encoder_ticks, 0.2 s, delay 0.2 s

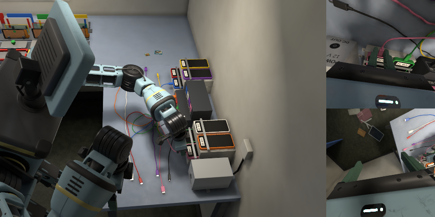R joints 148 48 -83 103 -60 114 -118, 420 -249 382, 0 0 -100, 0 100 0, 110. L joints 104 21 -81 76 64 -85 65, 634 123 50, 25 5 -97, -19 98 0, 17. Torso joints 407. Base. Camera 523 -656 1184, 0 67 -74, 100 7 7
3736,2595,1108,3215,1360,3345,709,110,3227,2287,1128,2911,2777,1081,2790,17,407,0,0,2048

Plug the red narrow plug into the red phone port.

3737,2595,1109,3215,1361,3346,710,110,3250,2301,1134,2949,2792,1060,2777,17,406,0,0,2048
